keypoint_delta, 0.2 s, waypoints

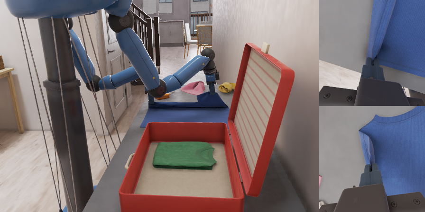R 277 455 1536, 17 96 23, -11 25 -96, 3. L -68 517 1604, 2 97 23, -12 23 -97, 4. Base. Camera 574, -1 32 95, 100 4 0

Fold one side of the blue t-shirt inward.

R496508466501499503502498512 L498503486502498512501499503 B500500500
